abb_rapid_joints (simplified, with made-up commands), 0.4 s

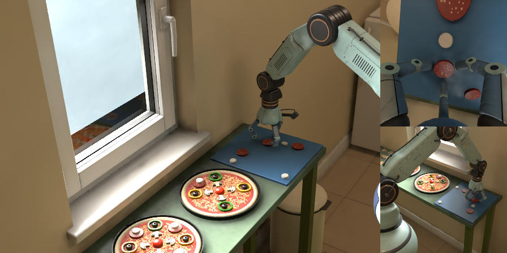R joints 22 49 88 4 36 -100, 501 -218 23, 1 -1 -100, 26 96 0, 50, tips 0 -33 135, 28 16 134, -28 16 134. Torso joints 285. Base. Camera -81 1436 1097, 42 -76 -50, -89 -46 -5
MoveAbsJ [22.3,49.0,88.0,4.3,35.8,-100.3], v10, fine, tool0;
g_MoveTo 49.5;
Set_thumb [0.0,-33.2,134.5];
Set_index [28.1,16.1,133.7];
Set_middle [-28.3,16.4,133.5];
Set_torso [284.5];
Set_base [0.0,0.0,0.0];

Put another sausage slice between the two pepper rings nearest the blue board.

MoveAbsJ [22.1,50.6,87.3,4.4,34.9,-100.2], v40, fine, tool0;
g_MoveTo 39.3;
Set_thumb [0.0,-30.3,132.8];
Set_index [21.8,12.4,132.8];
Set_middle [-22.5,12.4,132.7];
Set_base [0.0,-0.2,0.0];
